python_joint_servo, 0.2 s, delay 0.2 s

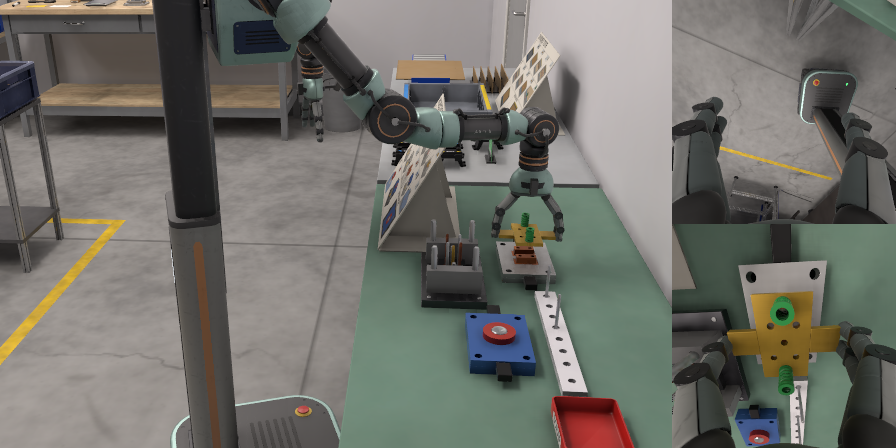R joints 32 5 55 3 -88 17, 579 -280 84, -1 -1 -100, 94 -33 -1, 115, tips 0 -66 146, 12 66 147, -12 66 147. L joints -43 72 131 48 -68 132, 254 370 154, 0 0 -100, 0 -100 0, 126, tips 0 75 145, 12 -74 147, -12 -74 147. Torso joints 919. Base. Camera -177 -1666 783, 21 89 -40, 97 -24 -2
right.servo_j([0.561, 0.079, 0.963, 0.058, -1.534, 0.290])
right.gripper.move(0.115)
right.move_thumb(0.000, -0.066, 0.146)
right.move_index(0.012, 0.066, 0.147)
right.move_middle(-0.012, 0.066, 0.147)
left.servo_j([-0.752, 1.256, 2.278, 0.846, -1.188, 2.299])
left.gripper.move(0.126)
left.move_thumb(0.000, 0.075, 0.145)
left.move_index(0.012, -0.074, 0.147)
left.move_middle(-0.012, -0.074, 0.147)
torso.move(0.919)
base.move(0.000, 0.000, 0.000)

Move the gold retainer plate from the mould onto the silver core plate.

right.servo_j([0.584, 0.076, 0.818, 0.055, -1.402, 0.285])
right.gripper.move(0.100)
right.move_thumb(0.000, -0.049, 0.149)
right.move_index(0.012, 0.053, 0.149)
right.move_middle(-0.012, 0.053, 0.150)
left.servo_j([-0.753, 1.257, 2.278, 0.847, -1.187, 2.298])
